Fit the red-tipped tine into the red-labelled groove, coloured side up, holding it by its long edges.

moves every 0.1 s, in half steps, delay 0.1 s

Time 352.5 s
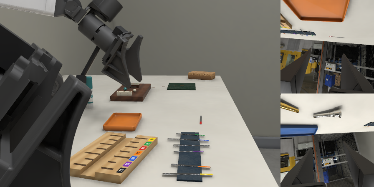C511 R491535309571565529464498593075 L501536473576561476535492593075

hold
L508500499505506503500
L520502499509516507495
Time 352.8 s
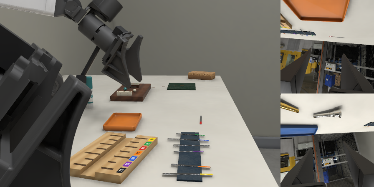C511 R491535309571565529464498593075 L501536473575561476536492593075

L532500500515524508500
L538500499518528512500
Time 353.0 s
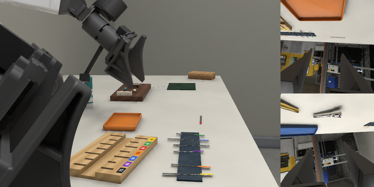C511 R491535309571565529464498593075 L504536473571565473544489589070

L540504497520530513500
L542504498520532513495
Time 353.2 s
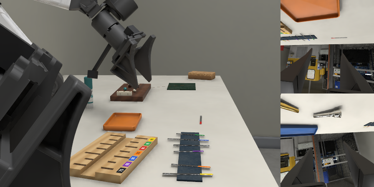C511 R491535309571565529464498593075 L508537473565570470553485583070

L540506499520532513500
L542508498520532515497
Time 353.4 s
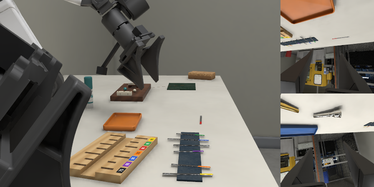C511 R491535309571565529464498593075 L513537472559574468563482576065

L540510497520532515500
L540510499520532513497
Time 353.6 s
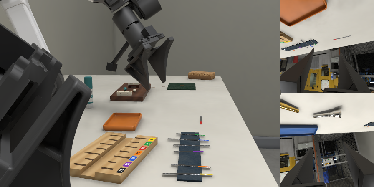C511 R491535309571565529464498593075 L517538472551579468572481567062

L538512499520532513500
L540512499520532515500
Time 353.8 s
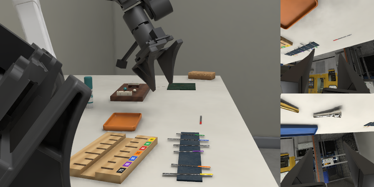C511 R491535309571565529464498593075 L520539472544584468579480557059

L540512501520532515500
L540512501520532513495
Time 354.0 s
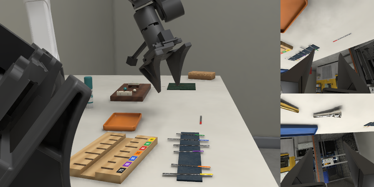C511 R491535309571565529464498593075 L524540472538587469585480549059

L538514501520532513500
L538516499520532515497
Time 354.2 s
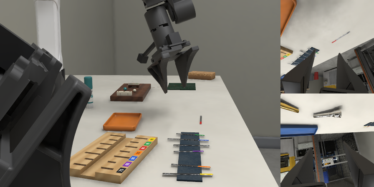C511 R491535309571565529464498593075 L528541472532590471590481539054

L538518501520532515500
L536520501520532513500
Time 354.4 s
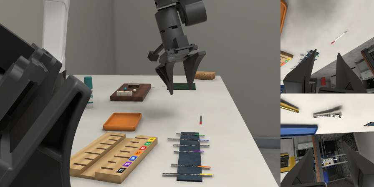C511 R491535309571565529464498593075 L533543472522594475596484524051

L535522501520532513500
L534524499520532513495
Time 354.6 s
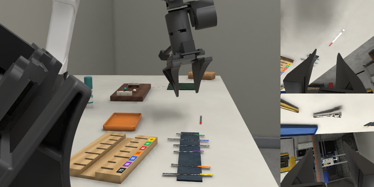C511 R491535309571565529464498593075 L535545472517596479598486516051

L532528500520532515500
L528532500520532515500
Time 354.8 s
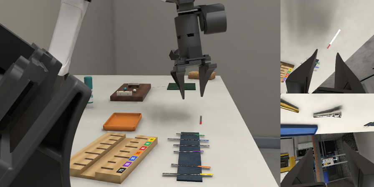C511 R491535309571565529464498593075 L539547472511598484599489504046

L522532501520530513500
L516532500518526512500
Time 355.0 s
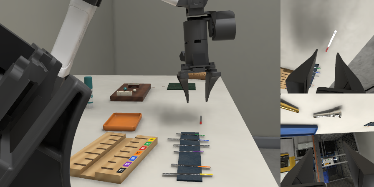C511 R491535309571565529464498593075 L541550472505599490600495493046

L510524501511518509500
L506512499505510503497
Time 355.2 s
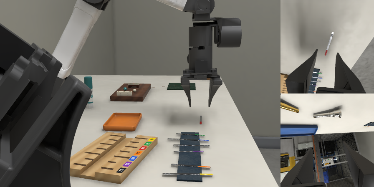C511 R491535309571565529464498593075 L543554472500600496599499483046

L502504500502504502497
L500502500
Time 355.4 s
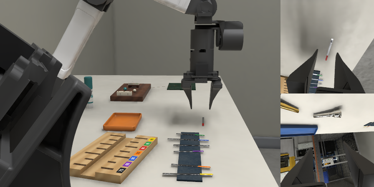C511 R491535309571565529464498593075 L543554472500600496598500482043

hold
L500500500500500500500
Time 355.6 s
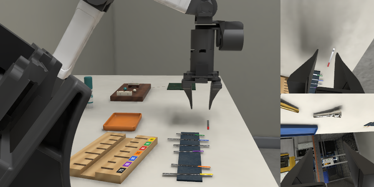C511 R491535309571565529464498593075 L543554472499600496598500482043

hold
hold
